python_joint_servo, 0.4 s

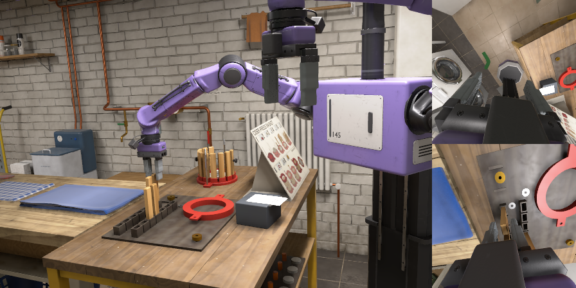R joints 122 15 -33 66 45 -70 117, 548 -532 131, 1 1 -100, -62 78 0, 32. L joints 149 22 39 70 4 -117 65, 537 210 436, 0 0 -100, 0 -100 0, 94. Torso joints 829. Base. Camera 1006 772 494, -48 -86 -19, -87 49 -6
right.servo_j([2.121, 0.258, -0.582, 1.149, 0.777, -1.219, 2.047])
right.gripper.move(0.032)
left.servo_j([2.607, 0.384, 0.689, 1.225, 0.074, -2.046, 1.131])
left.gripper.move(0.094)
torso.move(0.829)
base.move(0.000, 0.000, 0.000)

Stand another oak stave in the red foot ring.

right.servo_j([2.103, 0.258, -0.583, 1.146, 0.789, -1.205, 2.033])
left.servo_j([2.606, 0.382, 0.689, 1.223, 0.074, -2.046, 1.131])
